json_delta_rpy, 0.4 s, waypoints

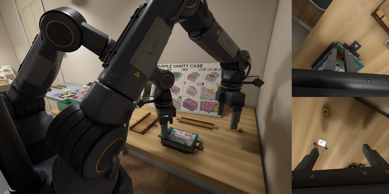R 512 -410 85, 0 0 -100, -87 -50 0, 100. L 364 -208 42, 0 0 -100, 80 59 0, 16. Base. Camera -58 -430 369, 77 54 -33, 55 -83 -7

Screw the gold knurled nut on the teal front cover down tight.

{"right": {"position": {"x": 43.3, "y": -35.8, "z": -13.8}, "rotation": {"roll": -0.2, "pitch": -0.2, "yaw": -0.1}, "grip": 0.57}, "left": {"position": {"x": -0.4, "y": -0.3, "z": 0.1}, "rotation": {"roll": 0.0, "pitch": 0.1, "yaw": -38.8}, "grip": 0.00}, "base": {"forward": 0.1, "left": -0.2, "turn_left": 0.0}}
